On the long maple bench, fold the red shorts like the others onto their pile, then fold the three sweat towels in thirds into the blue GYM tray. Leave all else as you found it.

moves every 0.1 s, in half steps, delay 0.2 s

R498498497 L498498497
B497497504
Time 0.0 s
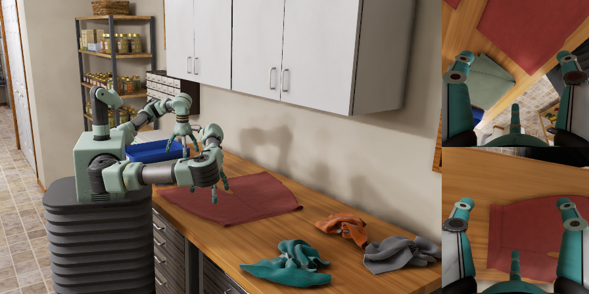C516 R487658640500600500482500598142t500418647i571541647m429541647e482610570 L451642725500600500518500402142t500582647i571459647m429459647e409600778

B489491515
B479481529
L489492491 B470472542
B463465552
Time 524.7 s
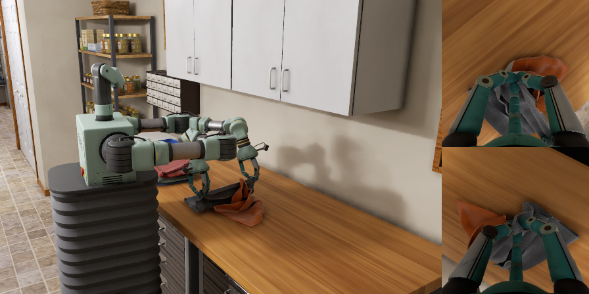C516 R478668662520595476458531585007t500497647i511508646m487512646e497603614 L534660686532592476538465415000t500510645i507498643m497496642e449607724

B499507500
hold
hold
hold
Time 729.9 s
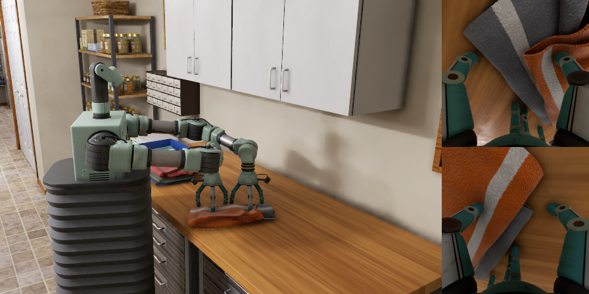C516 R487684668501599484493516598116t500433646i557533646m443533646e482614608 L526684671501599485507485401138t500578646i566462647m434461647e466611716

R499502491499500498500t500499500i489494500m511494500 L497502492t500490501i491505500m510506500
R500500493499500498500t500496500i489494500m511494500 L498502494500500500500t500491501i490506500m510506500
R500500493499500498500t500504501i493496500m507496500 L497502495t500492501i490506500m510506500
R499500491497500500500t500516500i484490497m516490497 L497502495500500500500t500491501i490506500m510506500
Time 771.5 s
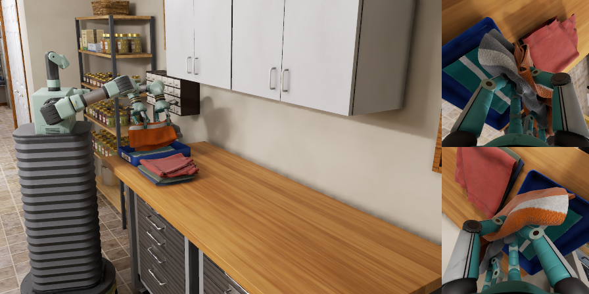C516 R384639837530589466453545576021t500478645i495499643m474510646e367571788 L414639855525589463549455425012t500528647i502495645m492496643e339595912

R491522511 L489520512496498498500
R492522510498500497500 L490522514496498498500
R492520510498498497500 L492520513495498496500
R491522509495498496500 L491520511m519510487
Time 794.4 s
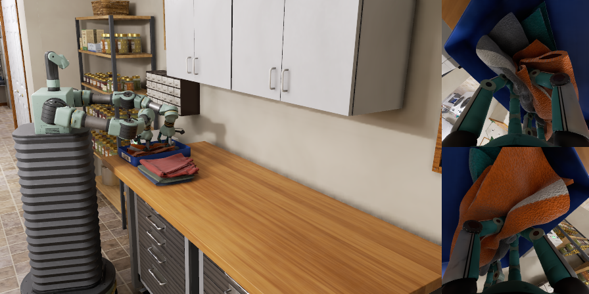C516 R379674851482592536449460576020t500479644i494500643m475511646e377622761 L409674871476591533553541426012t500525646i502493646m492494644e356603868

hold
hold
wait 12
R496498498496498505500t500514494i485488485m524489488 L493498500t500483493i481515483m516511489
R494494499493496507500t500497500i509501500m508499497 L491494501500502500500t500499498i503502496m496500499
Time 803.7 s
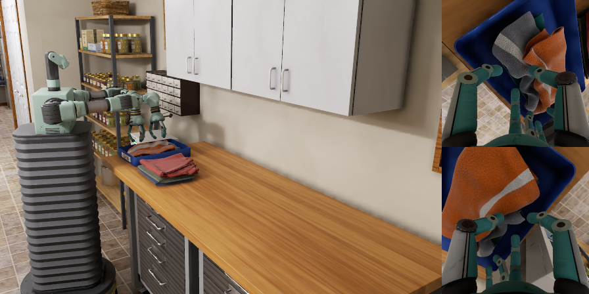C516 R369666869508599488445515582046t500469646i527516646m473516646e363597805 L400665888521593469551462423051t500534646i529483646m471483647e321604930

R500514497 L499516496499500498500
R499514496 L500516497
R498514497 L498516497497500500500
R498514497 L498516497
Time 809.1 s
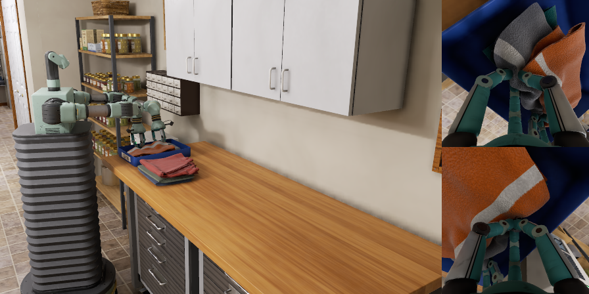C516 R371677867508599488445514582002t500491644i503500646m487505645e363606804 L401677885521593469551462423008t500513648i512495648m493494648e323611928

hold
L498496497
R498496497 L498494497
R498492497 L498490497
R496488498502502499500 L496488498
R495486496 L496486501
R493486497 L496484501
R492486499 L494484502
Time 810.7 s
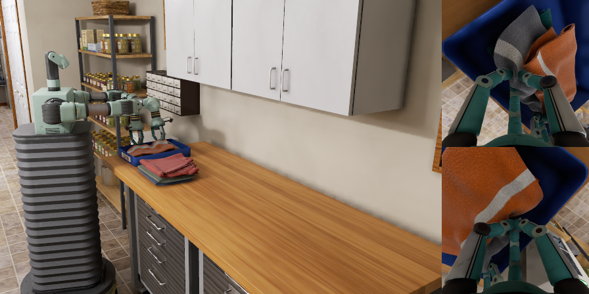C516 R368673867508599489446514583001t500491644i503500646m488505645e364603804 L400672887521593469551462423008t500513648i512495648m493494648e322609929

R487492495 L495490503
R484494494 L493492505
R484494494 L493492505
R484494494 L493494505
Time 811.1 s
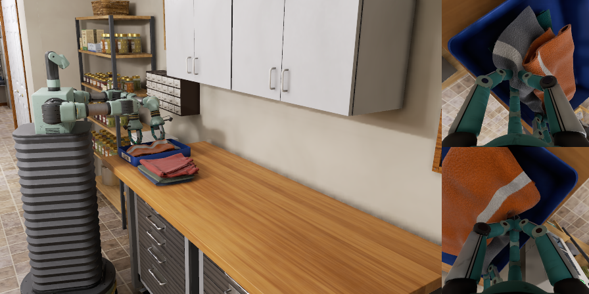C516 R366672867508599489446514583001t500491644i503500646m488505645e364602803 L400670888521593469551462423008t500513648i512495648m493494648e321608930

R485494496 L493494505
R485496496 L493494505
R484496494 L494494502
R484496494 L494494502
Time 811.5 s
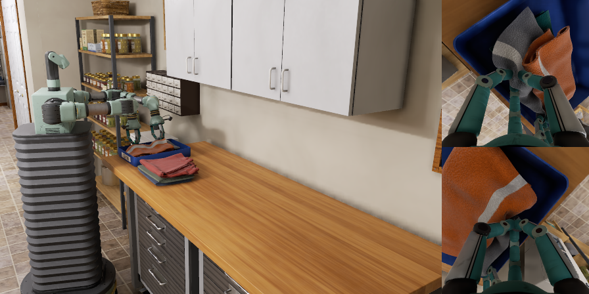C516 R364671866508599489446514583001t500491644i503500646m488505645e364602803 L399670890521593469551462423008t500513648i512495648m493494648e320607931

R485496493 L494496502
R488498494 L497496502
R489498495 L496496501
R492498496
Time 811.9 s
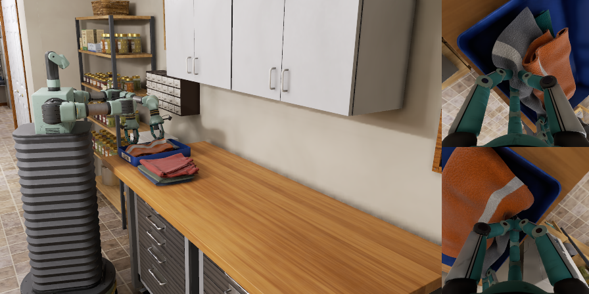C516 R361671866508599489446514583001t500491644i503500646m487505645e365602803 L398669891521593469551462423008t500513648i512495648m493494648e319607932

hold
hold
hold
hold
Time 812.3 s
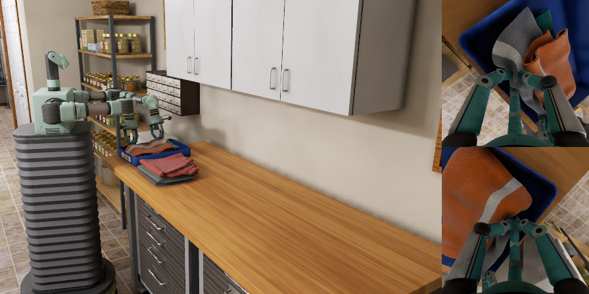C516 R360671865508599489446514583001t500491644i503500646m487505645e365602803 L398669891521593469551462423008t500513648i512495648m493494648e319607932

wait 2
L499498498501500502500
R497498495 L499498498502500503500
R495498493 L499500496505500504500
R494500492 L499500496509500506500
R493500490 L499502496512500506500
R493500490 L499500496512500506500
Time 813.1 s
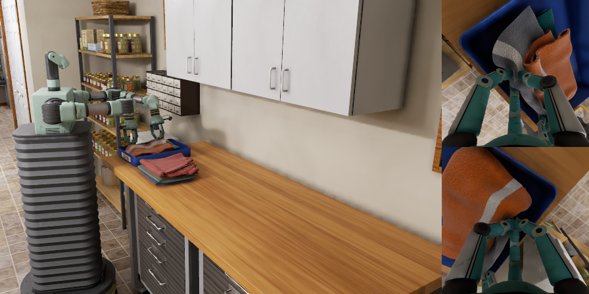C516 R360671865508599489446514583001t500491644i503500646m487505645e365602802 L398670891519594471552465422007t500513647i512495648m493494648e320607931

R493500490 L499502496512500506500
R493500493 L498502497510500508500
R493500493498500501500 L498502497510500508500
R493500493 L499502496512502506500
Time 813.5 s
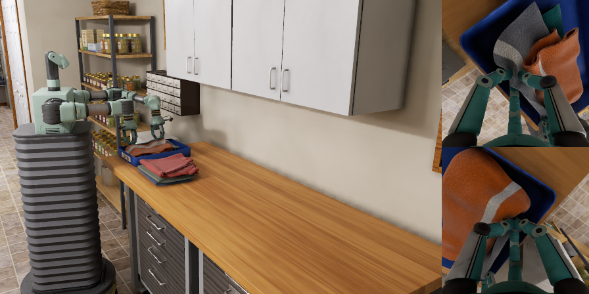C516 R359672864508599489446514583001t500491644i503500646m487505645e365602802 L398671891515596478553473420007t500513647i512495648m493494648e323605928

R494500492 L499502496511502505500
R494500492 L499500496508500504500
L498500497505500504500
hold
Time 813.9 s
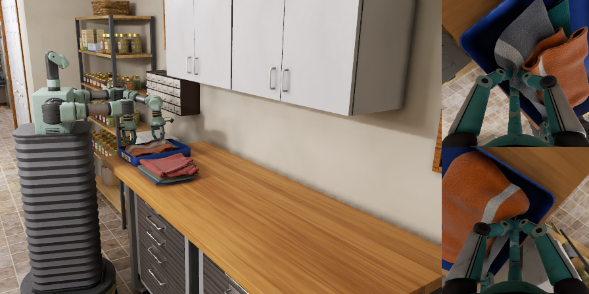C516 R358672863507599488446514583001t500491644i503500646m487505645e365603801 L398672891511598483554480418007t500513647i512494648m493494648e326603926

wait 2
Rt500512493i479489482m522490486 Lt500480488i473514481m525517480
Rt500498498i496499493m507498494 Lt500496495i490504491m507507491
Rt500482502i518512500m490508500 Lt500514499i509493498m486494498
Rt500476503i523515501m484511502 Lt500520500i516489499m479490499
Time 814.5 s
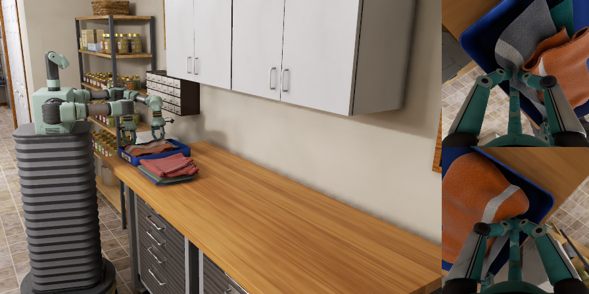C516 R358672863507599488446514583001t500491644i503500646m487505645e366603801 L398672891509598485554483418007t500513647i512494648m493494648e327603925

Rt500480503i527518502m481512503 Lt500521501i518488500m476489500
R498498497i517510501m488507502 Lt500513501i513492501m484492501
Ri507504500m495503500 Lt500503500i505497500m494497500
hold
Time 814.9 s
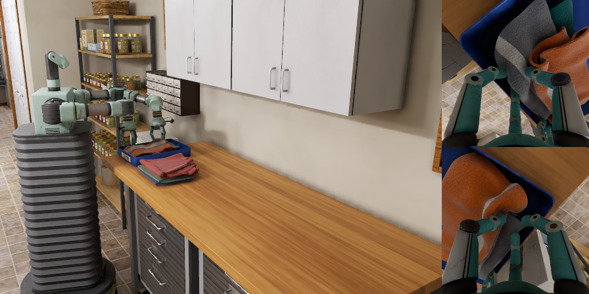C516 R358672863507599488446514583040t500470646i522513646m476514646e366603801 L398672891509598485554483418041t500530647i524486646m477486646e327603925

Rm501500500 Lm501500500
Ri499500500
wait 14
R498494497 L497494500
R496490498 L495492503
R496484501 L490488507502498499500
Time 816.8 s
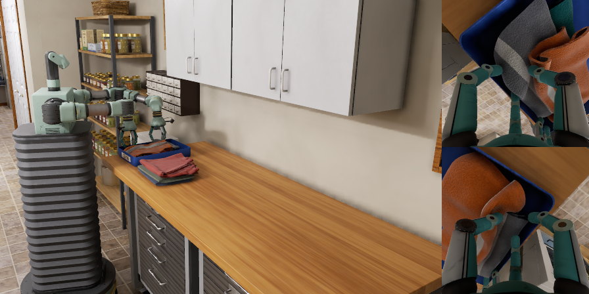C516 R358672863507599488446514583050t500467646i529517646m471517646e366603801 L398672891509598485554483418051t500534647i529483646m471483646e327603925

R494482502502498499500 L486488512
R494482502 L485486513
R496482501 L486486515
R497482500 L488484511
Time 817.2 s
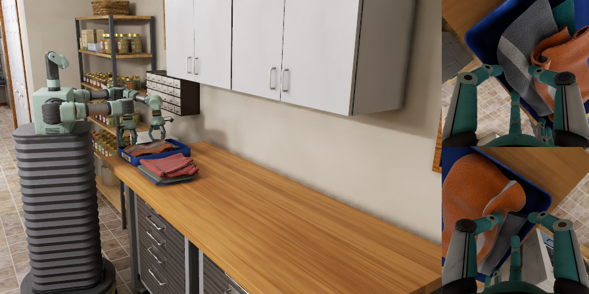C516 R357670863508599488445514583050t500467646i529517646m471517646e365601801 L397671893510599486554483418051t500534647i529483646m471483646e326602926

R497480500 L491484509
R499480498 L493480505
R498478497 L495478503
R498476497 L497476502
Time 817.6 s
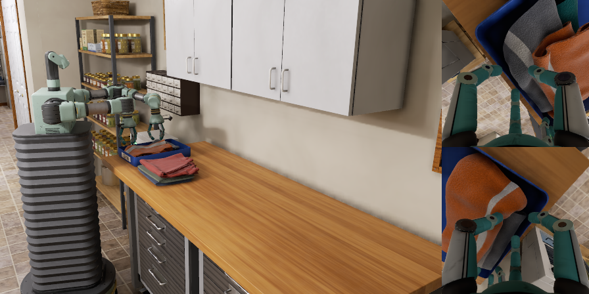C516 R357668864508599489445514582050t500467647i529517646m471517646e365599802 L396669895510599486555483418051t500534647i529483646m471483646e324601928

R498474497 L498474501
R498474497 L498474501
R498476497 L497474500
R498476497 L499476498
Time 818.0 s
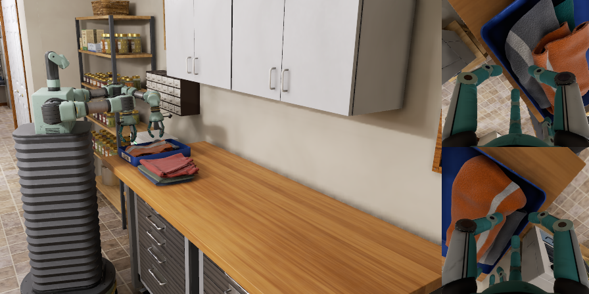C516 R357664864508599489445514582050t500467647i529517646m471517646e365597802 L395665897510599486554483418051t500534647i529483646m471483646e323598929

R498476497 L500476497
R499476496 L504478495
R498478494 L504478495
R498478494 L507478495
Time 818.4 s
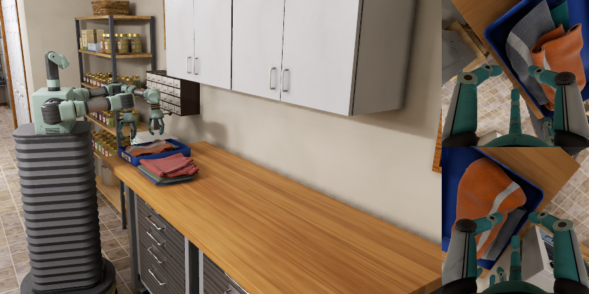C516 R357660864508599489445514582050t500467647i529517646m471517646e365594801 L395661897510599486555483418051t500534647i529483646m471483646e323596928

R498476494 L508478494
R498476494 L511478495
R497476492 L513478494
R499476491 L513478494
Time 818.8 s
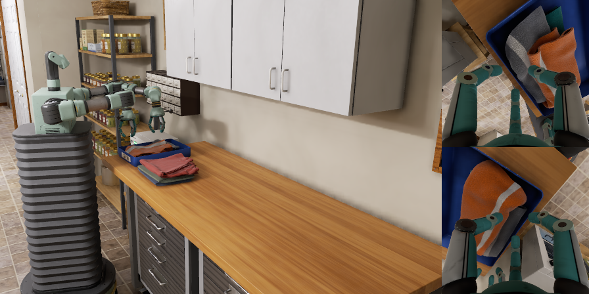C516 R357656863508599489445514582050t500467647i529517646m471517646e365591801 L397657897509599486555483418051t500534647i529483646m471483646e324594927

R499478491 L511480492
R500480493 L511484492
R498486494 L508488494
L504492495
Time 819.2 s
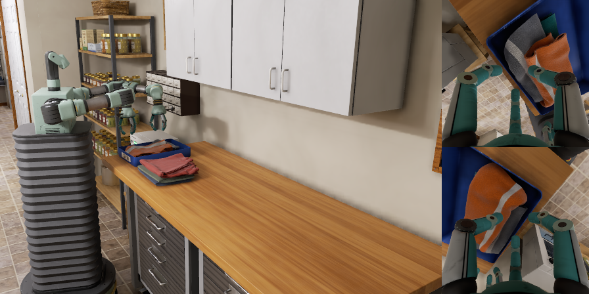C516 R357652862508599489445514582050t500467647i529517646m471517646e365588800 L400654896509599486555483418051t500534647i529483646m471483646e326592925

R498494497
R498496497 L498496497
hold
hold
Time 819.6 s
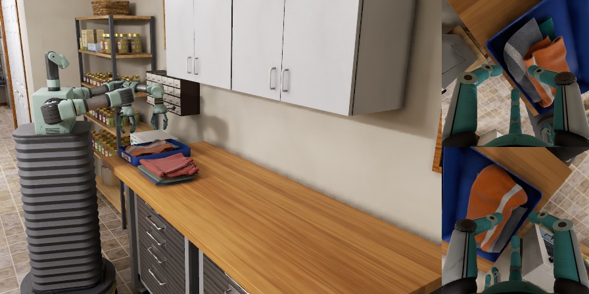C516 R357650862508599489445514582050t500467647i529517646m471517646e365587799 L401653896509599486555483418051t500534647i529483646m471483646e328591924

B501496500
B505486500
B511471500
B516458500
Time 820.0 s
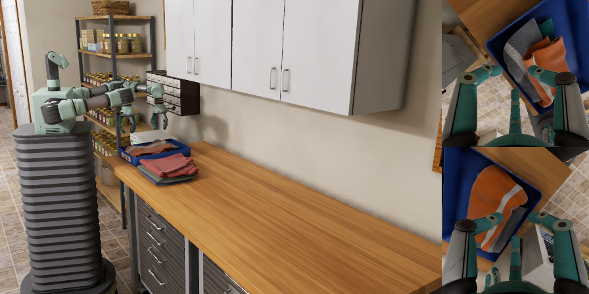C516 R358650862508599488445514582050t500467647i529517646m471517646e366587799 L401652895510598486554483418051t500534647i529483646m471483646e328591923

B519451499
B519450499
B517454499
B514463500
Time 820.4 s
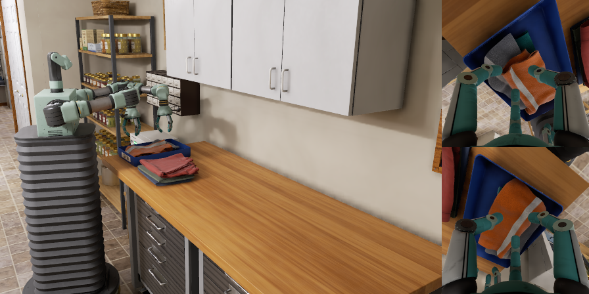C516 R370650844508599489445513583050t500467647i529517646m471517646e376587783 L413652877509599486554483418051t500534647i529483646m471483646e338591908

B509477500
hold
hold
hold
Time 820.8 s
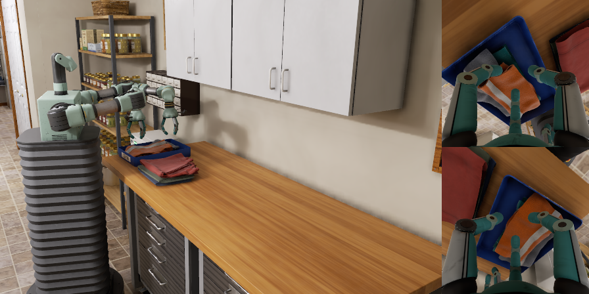C516 R378650830507599489445513583050t500467647i529517646m471517646e384587770 L422652864509599487554484418051t500534647i529483646m471483646e346591895

hold
hold
hold
hold
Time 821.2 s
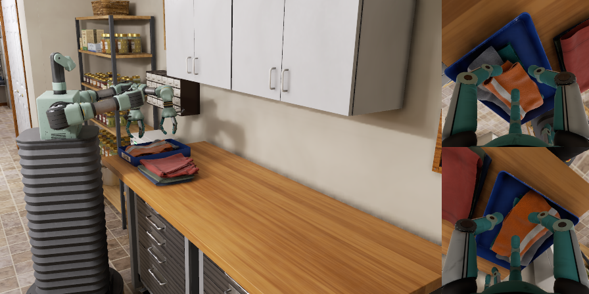C516 R376650834508599488445514582050t500467647i529517646m471517646e384587770 L420652868510598485554482418051t500534647i529483646m471483646e346591895

hold
hold
hold
hold
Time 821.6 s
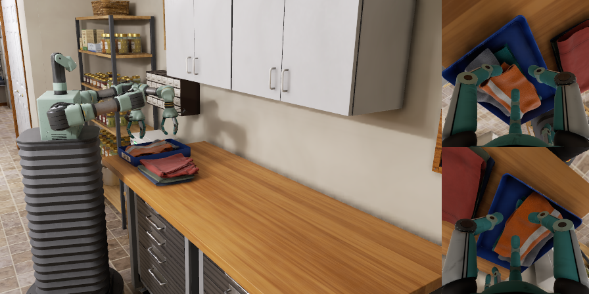C516 R377650832508599489445513583050t500467647i529517646m471517646e385587770 L421652865509599486554483418051t500534647i529483646m471483646e347591894

L499498498504498502500t500498500i499501500m501501500
L501500502508494504500t500495500i492505500m508505500
L503502508512490506500t500495500
L503506515514486510500t500495500i496502500m504502500
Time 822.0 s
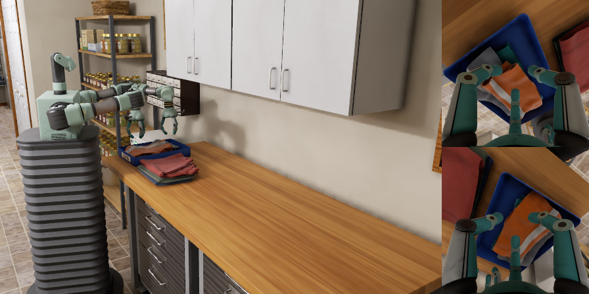C516 R377650833508599489445514583050t500467647i529517646m471517646e385587770 L420653867509599487555484418050t500533647i529483646m471483646e347591894

L503508518515484511500t500495500i497502500m503502500
L501512516515484511500t500494498i494503498m506503498
L503514515517484510500t500497500i498501500m502501500
L502514513517484510500t500493498i492505497m508504497
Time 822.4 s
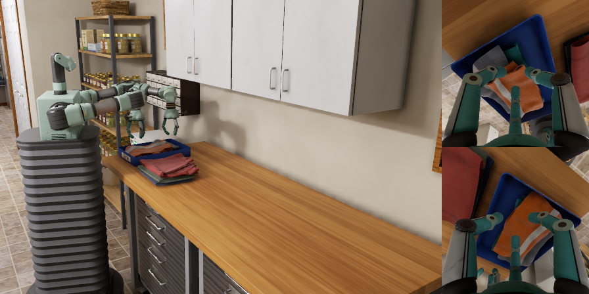C516 R377650832508599489445514583050t500467647i529517646m471517646e385587770 L421654869504600495562494422037t500527647i523487646m477487646e350590891

L504516512518484512500t500502501i501499501m499499501
L502518510518484512500t500501501m498499501
L501520509517486510500t500503501
L501520512517486510500i502499501
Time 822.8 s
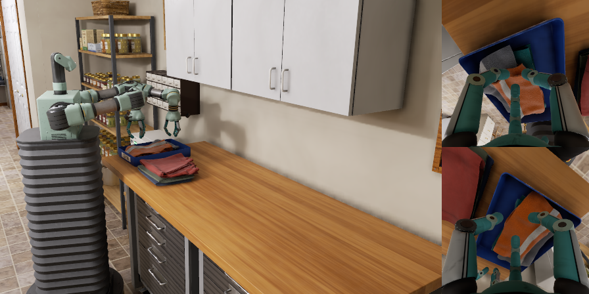C516 R377650833508599489445514583050t500467647i529517646m471517646e385587770 L422658873495600507571508430026t500522646i518490645m482489645e355590885

L501520509515484511500
L501522509515484511500
L500522507513488508500
L499524506512492506500
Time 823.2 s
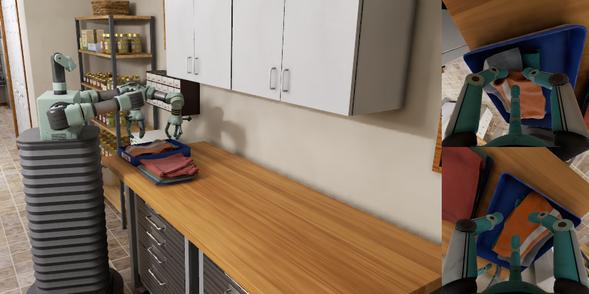C516 R377650833508599489445514583050t500467647i529517646m471517646e384587770 L423662876487598516576520439032t500524646i521488647m479488646e360592878

L499528506
L499530506
L499534506
L498534504
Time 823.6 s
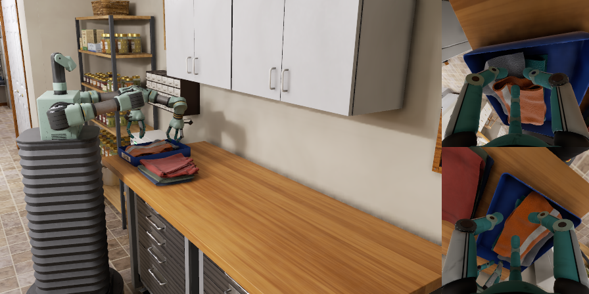C516 R377650832508599489445514583050t500467647i529517646m471517646e384587770 L423668878482596521578527444032t500524646i521488647m479488646e364595872

L498530501
L497522500
L496510498
hold
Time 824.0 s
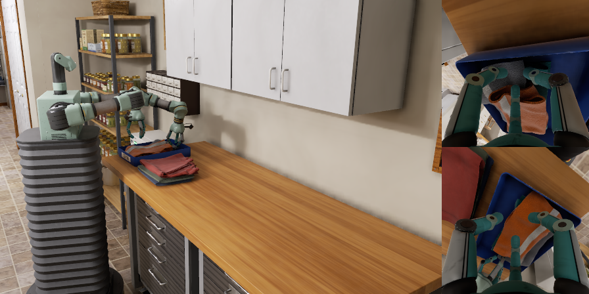C516 R377650833508599489445514583050t500467647i529517646m471517646e384587770 L424674879482596521578527444032t500524646i521488647m479488646e365600871

hold
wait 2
L496498498
L496500498
L494504499
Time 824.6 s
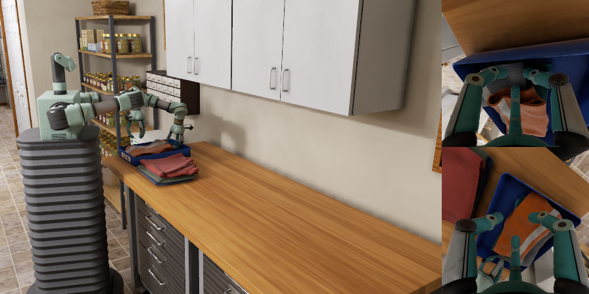C516 R377650833508599489445514583050t500467647i529517646m471517646e384587770 L424676879482596521578527444032t500524646i521488647m479488646e365601871

L494506499
L494508499
L494510499
L493510497500498500500
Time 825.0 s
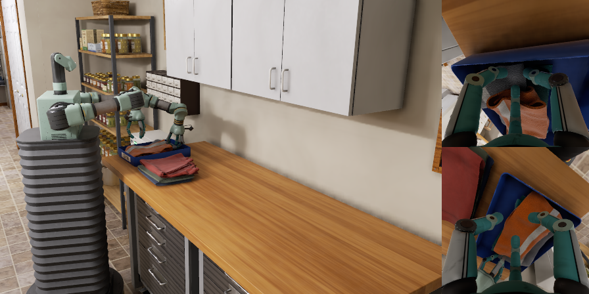C516 R377650833508599489445514583050t500467647i529517646m471517646e384587770 L424677880482596521578527444032t500524646i521488647m479488646e365602871

L492510499
L494510499
L494508499
L494506499
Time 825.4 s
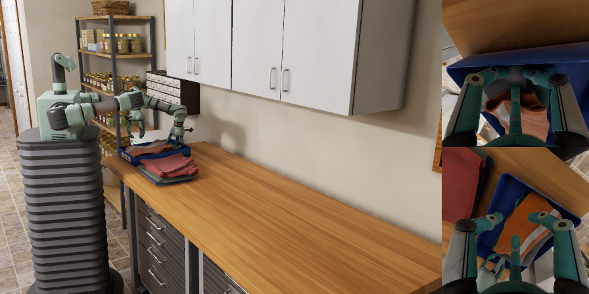C516 R377650833508599489445514583050t500467647i529517646m471517646e384587770 L423679880482596521579527444032t500524646i521488647m479488646e365604871

hold
hold
Lm499499501
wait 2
L494500499t500495500i496503500m503501501
L493500500m504502500
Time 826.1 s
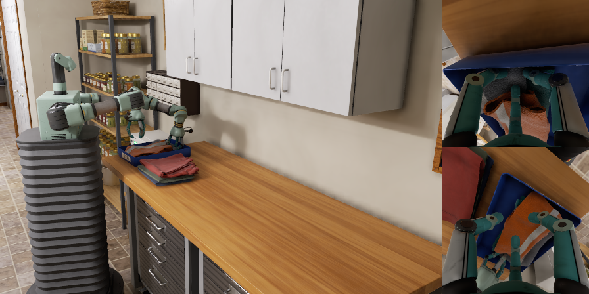C516 R377650833508599489445514583050t500467647i529517646m471517646e384587770 L423681880482596521579527444031t500524646i521488647m479489646e365605871

L492502503i495503500
L491502504t500495500i495503500m505502500
L491502504t500495500i495503500m505502500
L492502503t500495500i494503499
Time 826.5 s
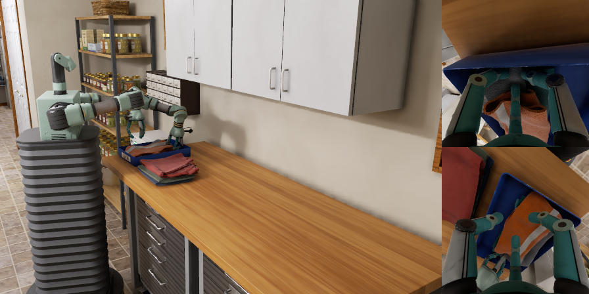C516 R377650832508599489445514583050t500467647i529517646m471517646e384587770 L423681880482596521579527445025t500520647i518490647m481490647e365605871

L492502503t500495500i494503499m505503500
L492504503t500494500i493503499m505503500
L492504503t500494499m506503499
L492504503t500493499i493503499m501500499
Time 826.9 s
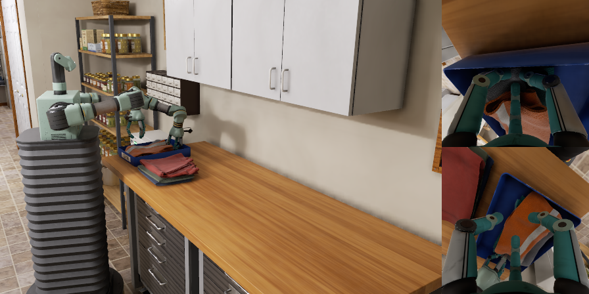C516 R377650832508599489445514583050t500467647i529517646m471517646e384587770 L422681881482596521579527444018t500516647i515492648m484491647e364605872

L492504503t500494497i492504496m507504497
L492504503t500486493i481510489m517510491
Lt500479487i472516480m526515483
Lt500478487i471517478m526515481
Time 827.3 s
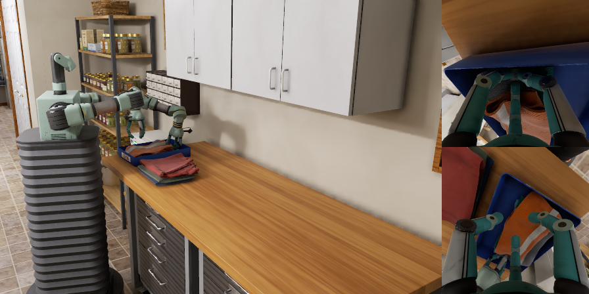C516 R377650832508599489445514583050t500467647i529517646m471517646e384587770 L422681882482596521579527444013t500512647i513493648m486492647e364605873

Lm523514483
hold
Li474515480
hold
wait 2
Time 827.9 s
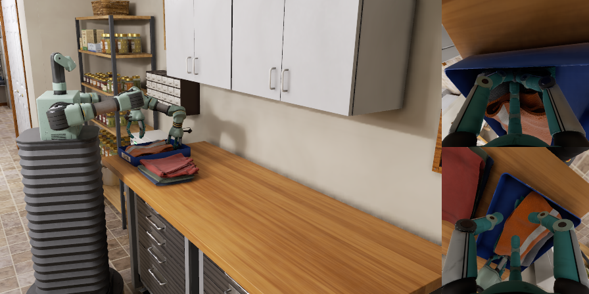C516 R377650833508599489445514583050t500467647i529517646m471517646e384587770 L422681882482596521579527445004t500508645i510494647m492493645e364605873

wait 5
L494500499
L496496498
L496492498
L495490496
L497488495
L495486493
L497484492
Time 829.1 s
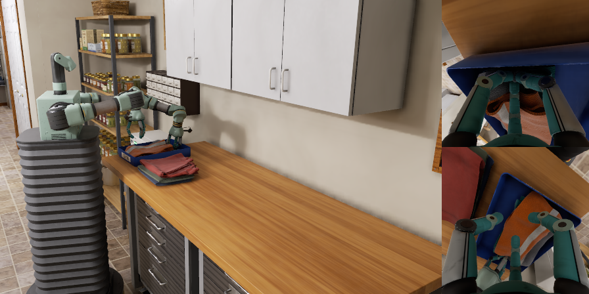C516 R377650833508599489445514583050t500467647i529517646m471517646e384587770 L422680882482596521579527444003t500508645i509494646m492493645e364604873

L499484491
L500486490
L499486488
L499488488
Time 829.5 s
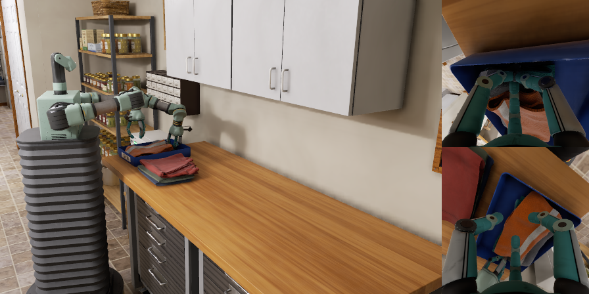C516 R377650833508599489445514583050t500467647i529517646m471517646e385587770 L422679882482596521579527445003t500508645i509494646m492493645e364603873

L499488488
L501490487500502500500
L500490486
L501492484
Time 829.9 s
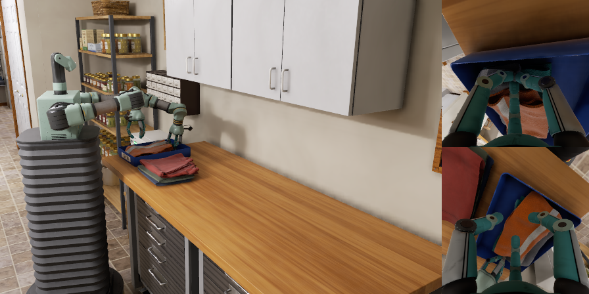C516 R377650833508599489445514583050t500467647i529517646m471517646e385587770 L423677880482596521579527444003t500508645i509494646m492493645e364602872

L501492484502502499500
L501494484502504499500
L500494486500506500500
L500496486500506500500
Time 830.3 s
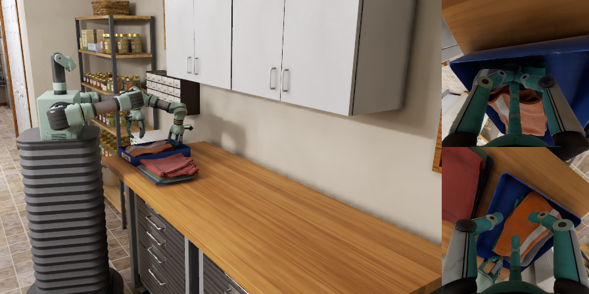C516 R377650833508599489445514583050t500467647i529517646m471517646e384587770 L424676878482596521578527444003t500508645i509494646m492493645e365601871

L500496486
L501496484500504500500
L501496484500504500500
L500496486500504500500
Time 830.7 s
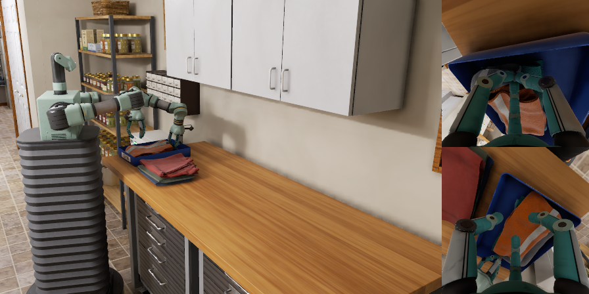C516 R377650833508599489445514583050t500467647i529517646m471517646e384587770 L425676876483596522576527441003t500508645i509494646m492493645e366601870

L499496488502504499500
hold
L497496495
hold
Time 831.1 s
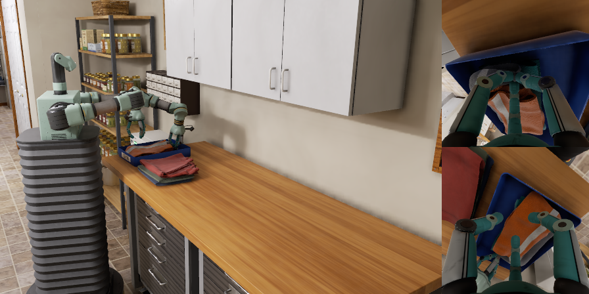C516 R377650833508599489445514583050t500467647i529517646m471517646e384587770 L425675874484596523575527439003t500508645i509494646m492493645e366601868

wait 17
L497496495
L497496492
L499496491500502500500
L499496488
